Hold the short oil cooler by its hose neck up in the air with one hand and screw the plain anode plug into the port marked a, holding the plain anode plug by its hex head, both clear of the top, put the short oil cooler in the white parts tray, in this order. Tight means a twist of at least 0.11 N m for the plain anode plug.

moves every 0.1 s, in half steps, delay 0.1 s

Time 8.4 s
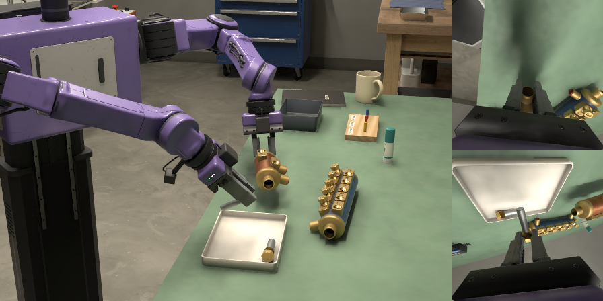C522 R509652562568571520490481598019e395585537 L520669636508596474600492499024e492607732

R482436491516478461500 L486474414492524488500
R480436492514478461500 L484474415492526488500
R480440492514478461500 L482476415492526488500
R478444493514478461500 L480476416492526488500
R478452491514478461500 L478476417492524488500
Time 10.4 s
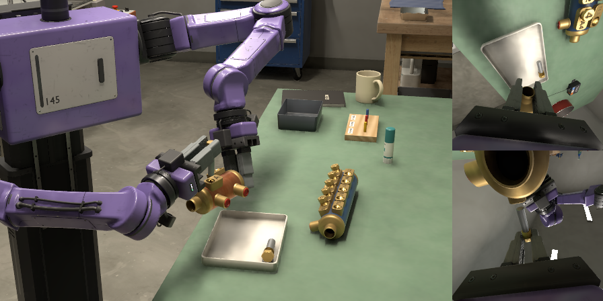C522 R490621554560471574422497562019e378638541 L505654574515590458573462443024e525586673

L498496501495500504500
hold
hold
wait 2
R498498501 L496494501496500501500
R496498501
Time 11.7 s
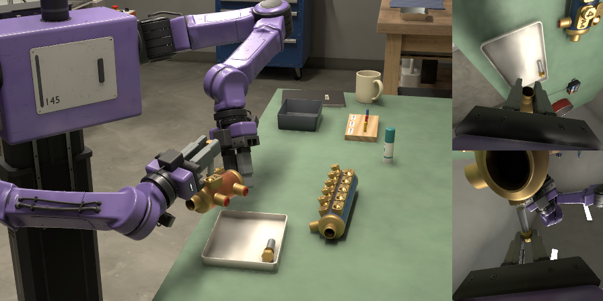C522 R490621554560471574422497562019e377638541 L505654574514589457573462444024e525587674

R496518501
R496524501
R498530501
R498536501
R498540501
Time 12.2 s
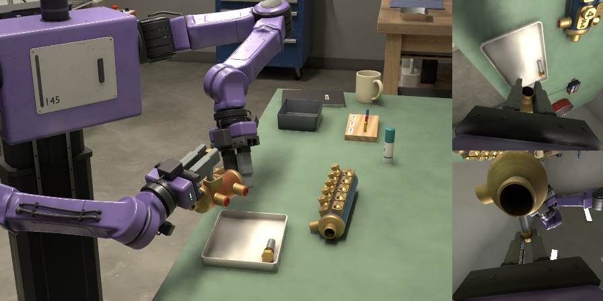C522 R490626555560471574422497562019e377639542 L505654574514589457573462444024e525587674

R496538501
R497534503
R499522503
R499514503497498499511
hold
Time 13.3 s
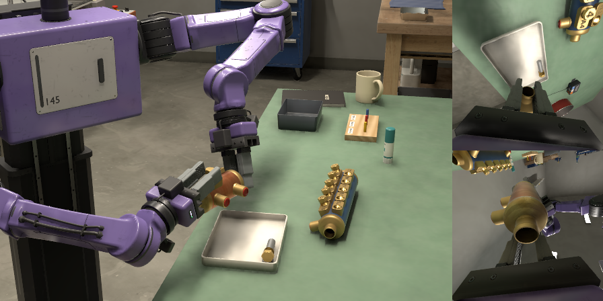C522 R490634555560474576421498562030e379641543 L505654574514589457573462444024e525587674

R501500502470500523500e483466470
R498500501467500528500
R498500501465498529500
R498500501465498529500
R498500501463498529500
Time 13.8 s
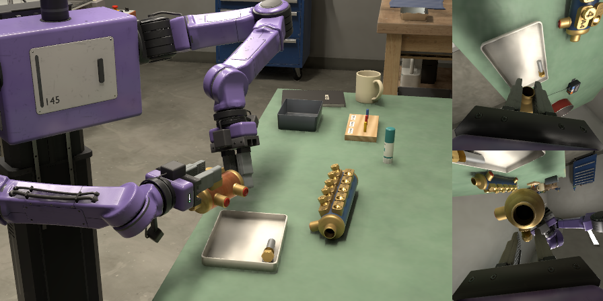C522 R490635555562504579421497562030e375632536 L505654574514589457573462444024e525587674

R499500503463498529500
R500500500463500527500
R500500500465500527500e511442483
R498500501465498529500
R498498501465498529500
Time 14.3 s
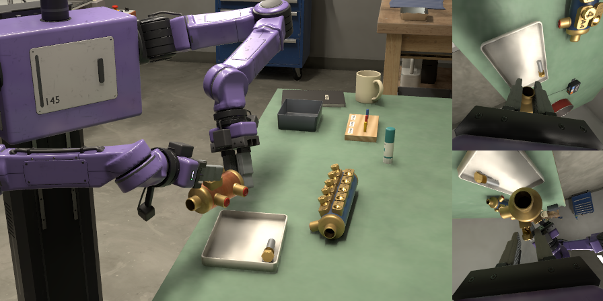C522 R490635555556539573422498562030e376618530 L505654574514589457573462444024e525587674

R498498501463498529500
R498500501463498529500
R498500501465498529500
R497502499465500527500e534444507
R498502501463500527500
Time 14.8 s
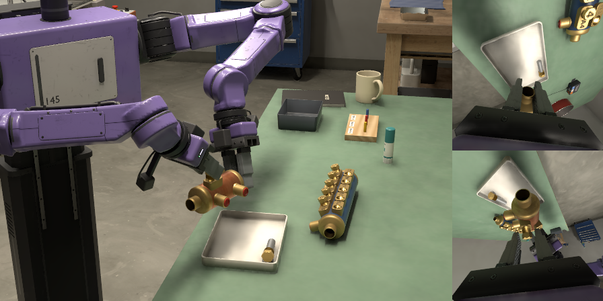C522 R490635555543569558421497562030e382603529 L505654574514589457573462444024e525587674

R498500501463500529500
R498498501465498529500
R497500499465498529500
R497500499465498529500e547458533
R497500499463500527500
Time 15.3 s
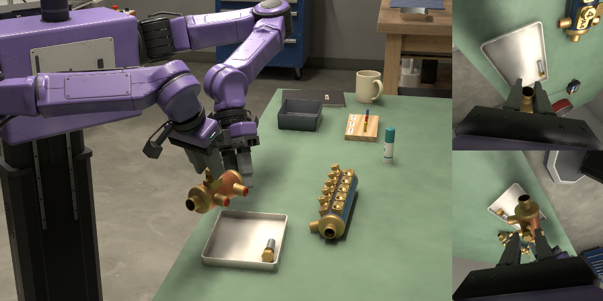C522 R490636554524590535421497562030e391590534 L505654574514589457573462444024e525587674

R498500501463498527500
R498500501463498527500
R498500501465498529500
R498498501472500524500
R498498501479494518500
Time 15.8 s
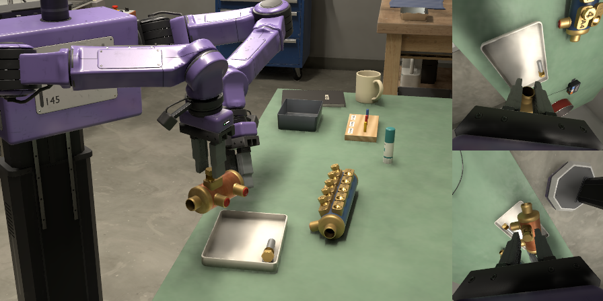C522 R489636554503600508421497562030e402581544 L505654574514589457573462444024e525587674

R498498501488460508500e518508517
R498500501494420502500
R497500499502394499500
R497500499504386499500e499530492
R498500501504386499500
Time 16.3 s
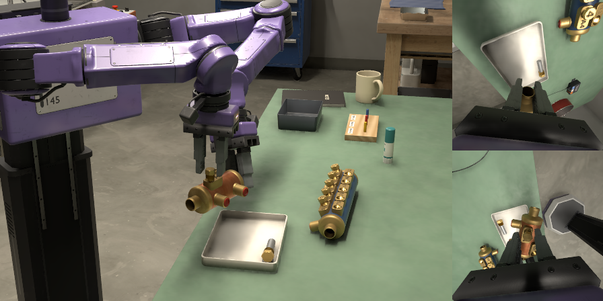C522 R489636554497600500401497517030e407582548 L505654574514589457573462444024e525587674

R499500503504386499500
R499498503504388499500e499528496
R499500503504386499500
R498500501503386497500e505534496
R500500500501386497500
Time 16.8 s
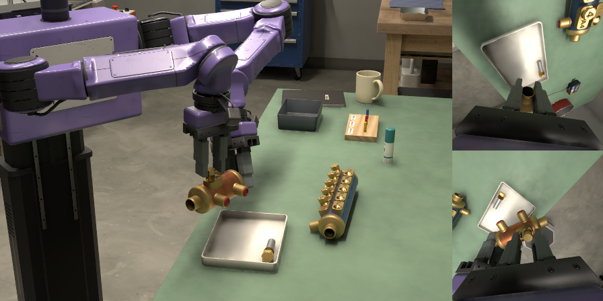C522 R489636554497600501426498432030e407589547 L505654574514589457573462444024e525587674

R498500501504386499500e507532502
R498498501502386499500
R498498501504386499500
R498498501502394499500e505526502
R498500501502428499500
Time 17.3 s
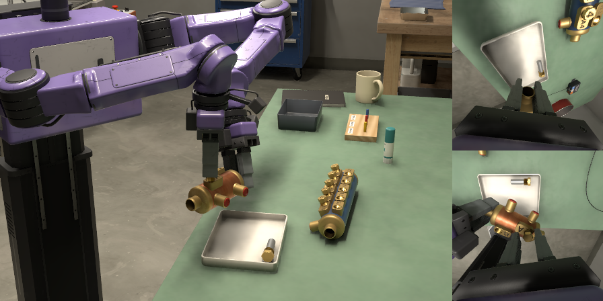C522 R489636554497600500509501400030e408595547 L505654574514589457573462444024e525587674

hold
R500500500500492500500
hold
hold
R499500503502500499470
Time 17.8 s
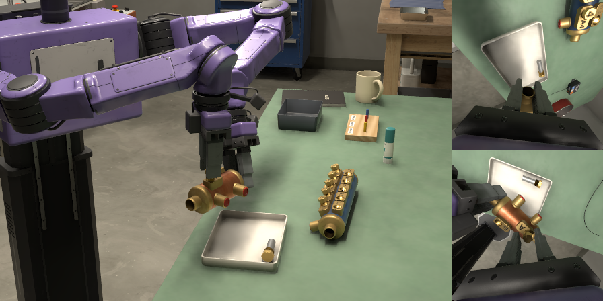C522 R489636554497600500531501405030e409598548 L505654574514589457573462444024e525587674

R498500501
hold
R498500501500508500500
R498498501498546501500
R499498503498590501500e499480496
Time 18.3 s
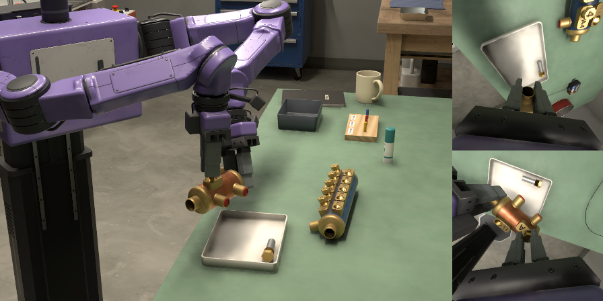C522 R489636554497600501528502404017e409598548 L505654574514589457573462444024e525587674

R499498503496620501500
R499500503496628501500e497472497
R498500501496628501500
R498500501496628501500e493470498
R499498503496628501500 L498494501
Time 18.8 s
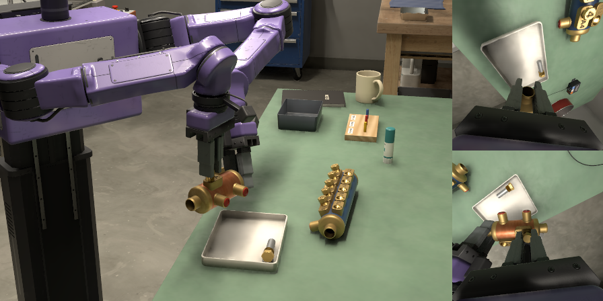C522 R489636554497600501439499421017e408592547 L505654574514589457573462444024e525587674

R499498503496628501500e499472503
R499498503496628501500
R499500503496630501500
R498500501496630501500e498466507
R499498503496630501500
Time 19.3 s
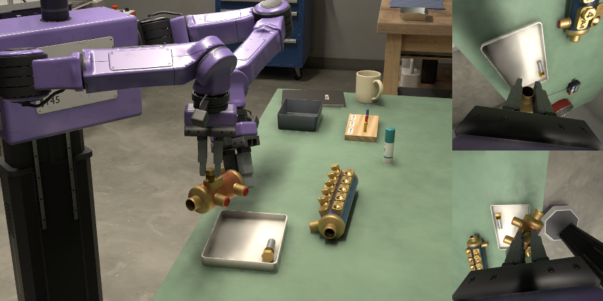C522 R489636554497600501401497512017e407585547 L505654574514589457573462444024e525587674

R499498503496628501500e501472510
R499498503496628501500
R499500503498628501500
R499500503498628501500e503470514
R498500501498630501500
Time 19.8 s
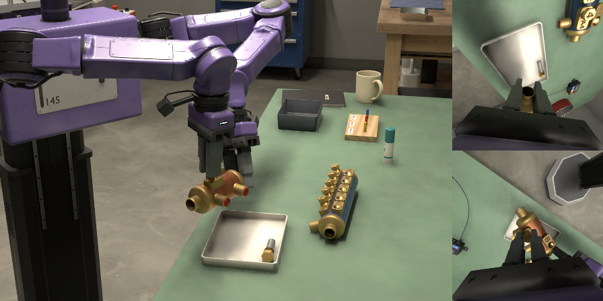C522 R489636554497600501459498591017e407577550 L505654574514589457573462444024e525587674

R501498502496630501500
R501498502496630501500e505472520
R501498502496628501500
R499500503496628501500
R498500501496628501500e504474524
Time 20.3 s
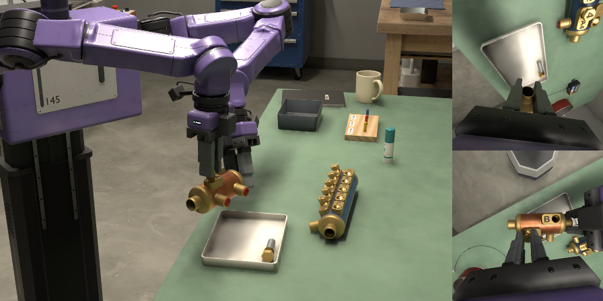C522 R489636554497600501557501582017e407570554 L505654574514589457573462444024e525587674

R498498501496628501500
R498498501496628501500
R500498500496628501500e507480527
R500500500496622501500
R500498500498584501500
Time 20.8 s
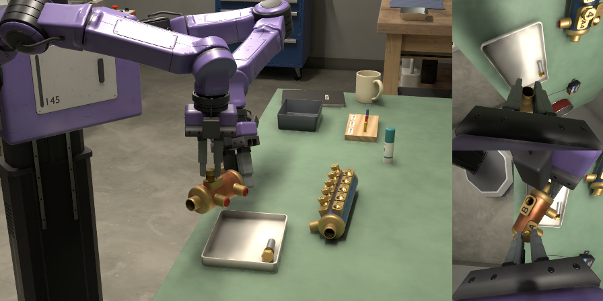C522 R489636554497600501600503493017e409564560 L505654574514589457573462444024e525587674

R498498501498540501500
hold
hold
hold
R498500501500500500510 L498496501
R498500501500500500509
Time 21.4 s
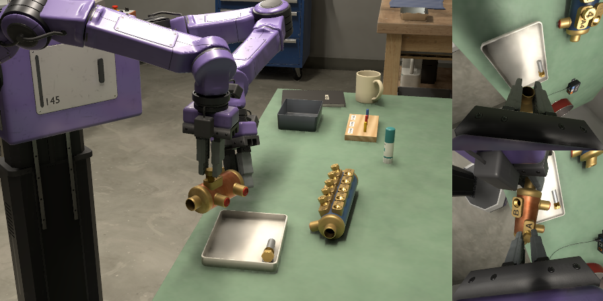C522 R489636554497600501594503467017e409563563 L505654574514589457573462444024e525587674

hold
hold
R498498501500476500500
R498498501502432499500
R498498501504396499500e493518473
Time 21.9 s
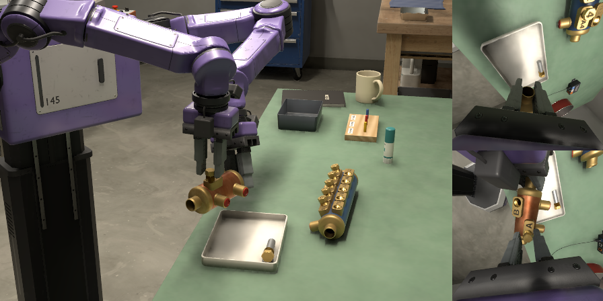C522 R489636554497600501595503470026e409563563 L505654574514589457573462444024e525587674

R500500500503378497500
R500500500503376497500
R498500501504374499500e495528472
R499498503504374499500
R498500501504374499500
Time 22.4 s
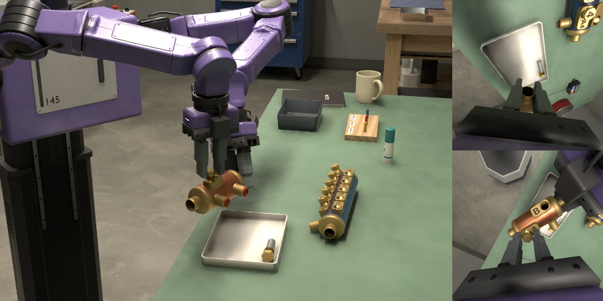C522 R489636554497600501582502557026e408567557 L505654574514589457573462444024e525587674

R498500501504374499500e497530478
R498500501504374499500
R498498501503376497500
R498498501503376497500e498530482
R498500501501374497500
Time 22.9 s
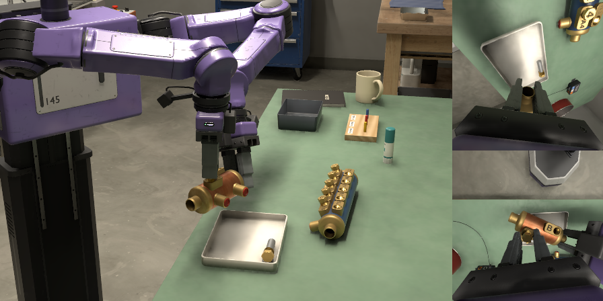C522 R489636554497600501495498600026e407574551 L505654574514589457573462444024e525587674

R498500501502374499500e502536487
R498500501502374499500
R498500501504376499500
R500500500504376499500e501536491
R499498503504374499500
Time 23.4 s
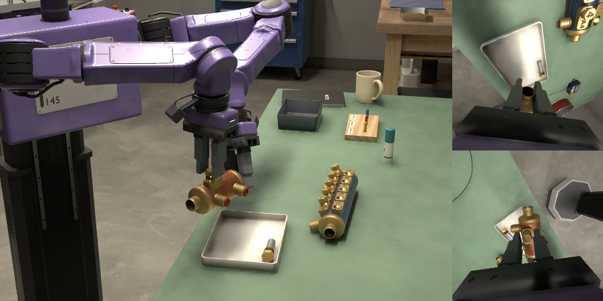C522 R489636554497600501413497549026e407581548 L505654574514589457573462444024e525587674

R499498503503374497500
R499500503503374497500e497532492
R498500501503374497500
R498500501504374499500e504536499
R500498500504376499500
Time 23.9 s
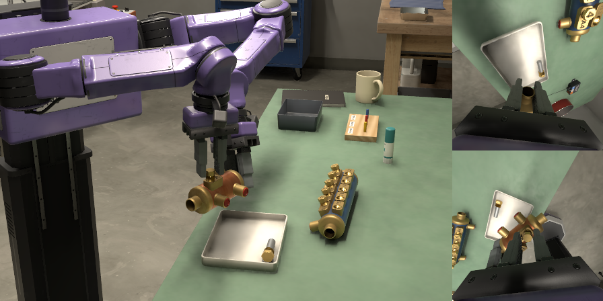C522 R489636554497600501412498453026e407589547 L505654574514589457573462444024e525587674

R501500502504376499500e503536503
R498500501503374497500
R498500501503374497500
R498498501502398499500e503522503
R498500501500442500500
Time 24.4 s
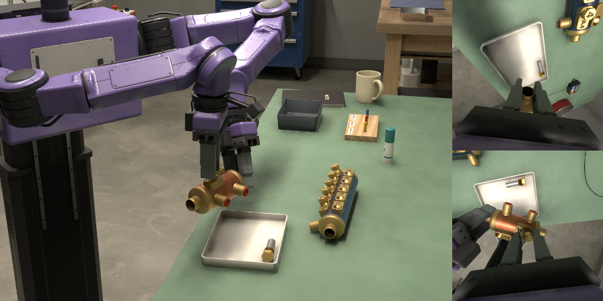C522 R489636554497600501493501400026e408596547 L505654574514589457573462444024e525587674

R499500503500478500500
hold
R498498501500500500474
hold
hold
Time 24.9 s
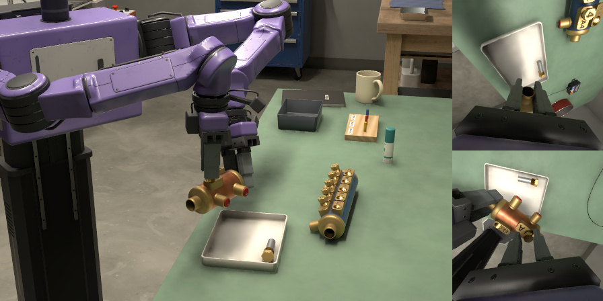C522 R489636554497600501519502402024e408598547 L505654574514589457573462444024e525587674

hold
R501498502500524500500
R501500502498566501500e497486499
R498500501498602501500
R498498501496618501500e497474497
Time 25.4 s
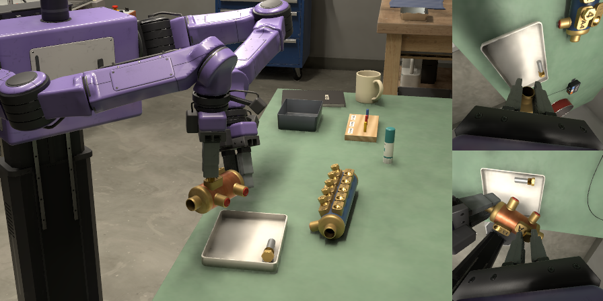C522 R489636554497600501503501400017e408596547 L505654574514589457573462444024e525587674

R498498501496620501500
R499498503496622501500e500472500
R499498503496622501500
R499498503496622501500e496472501
R498498501496622501500
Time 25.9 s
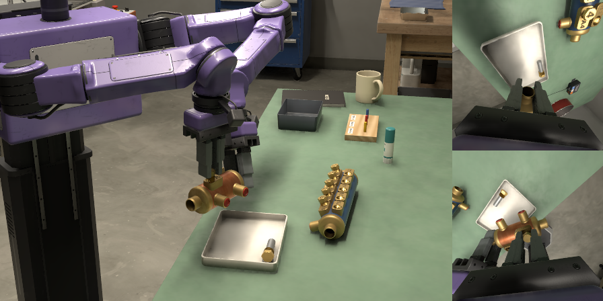C522 R489637554497600501420498440017e407590547 L505654574514589457573462444024e525587674

R498498501496622501500
R498498501496622501500e502470506
R498498501497620503500
R499500503497620503500
R498498501496622501500e504468511
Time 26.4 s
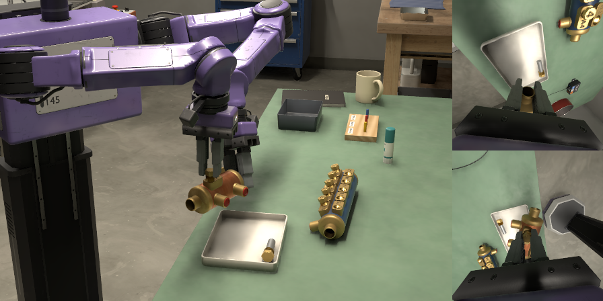C522 R489637554497600501406497533017e407583548 L505654574514589457573462444024e525587674

R499498503496622501500
R498498501496622501500e502474512
R498498501496622501500
R498498501496622501500
R499498503496622501500e504472518
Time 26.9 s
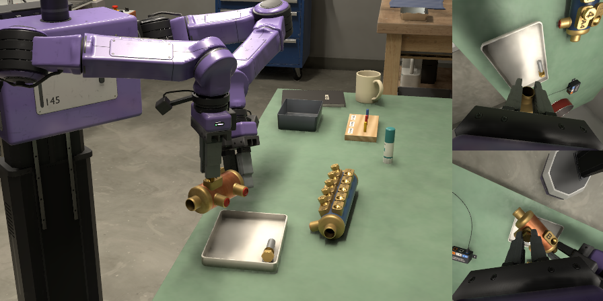C522 R489637554497600501474499597017e407576550 L505654574514589457573462444024e525587674

R499498503498622501500
R499498503498622501500
R498500501498620501500e506476519
R498498501496620501500
R499498503496622501500
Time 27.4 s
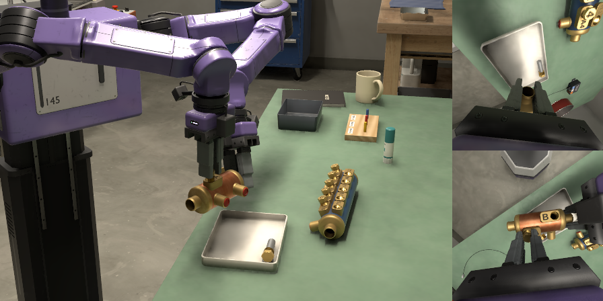C522 R489637554497600501566501575017e407569555 L505654574514589457573462444024e525587674

R499498503496622501500e506478525
R499498503498622501500
R501498502498622501500
R500498500498622501500
R499498503496622501500e510484528
